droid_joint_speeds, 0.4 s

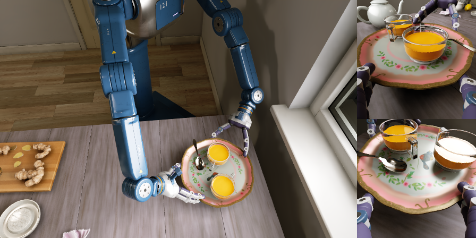R joints 89 37 43 -127 72 133, 612 -409 58, 30 70 -65, 93 -37 4, 126, tips 0 -76 145, 12 74 147, -12 73 146. L joints 80 -19 37 88 -50 -44, 641 -182 55, 14 -89 -44, -99 -13 -5, 126, tips 0 75 145, 12 -74 147, -12 -74 147. Torso joints 746. Camera 801 -699 880, -39 47 -79, 77 63 0

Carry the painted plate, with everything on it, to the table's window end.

[-0.01, 0.00, -0.01, 0.01, 0.00, 0.00, 0.07, 0.000, 0.000, 0.000, 0.000, 0.000, 0.000, 0.000, 0.000, 0.000, 0.00, 0.00, -0.01, 0.00, 0.00, 0.00, 0.08, 0.000, 0.000, 0.000, 0.000, 0.000, 0.000, 0.000, 0.000, 0.000, -0.081]
